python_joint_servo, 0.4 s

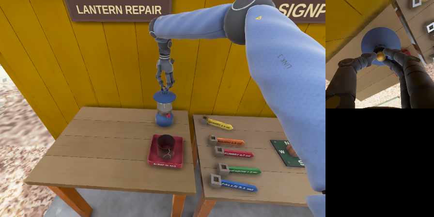R joints 109 -2 -123 54 -73 34 -85, 974 64 313, 1 0 -100, -64 -77 0, 16, tips 0 -20 176, 15 18 178, -15 19 178. Torso joints 733. Camera 145 5 800, 77 7 -63, 8 -100 0
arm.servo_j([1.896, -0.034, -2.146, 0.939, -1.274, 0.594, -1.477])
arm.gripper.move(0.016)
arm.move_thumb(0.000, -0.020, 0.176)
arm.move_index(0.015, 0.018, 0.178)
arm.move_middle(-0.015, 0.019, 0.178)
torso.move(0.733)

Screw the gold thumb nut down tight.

arm.servo_j([1.828, -0.022, -1.984, 0.872, -1.419, 0.451, -0.717])
arm.gripper.move(0.001)
arm.move_thumb(0.000, -0.009, 0.172)
arm.move_index(0.015, 0.010, 0.175)
arm.move_middle(-0.015, 0.010, 0.175)
